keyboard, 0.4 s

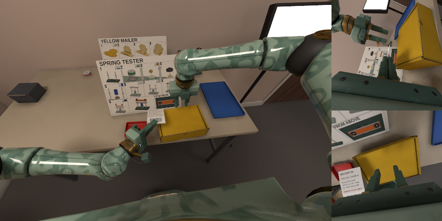R 71 425 361, 1 100 0, 99 -1 10, 35. L -49 432 262, 59 10 80, 0 99 -13, 0. Base. Head -9 53. Camera 586, 0 80 60, 100 0 0

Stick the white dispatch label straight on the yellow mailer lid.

L> x1 B 0 -85 2.5
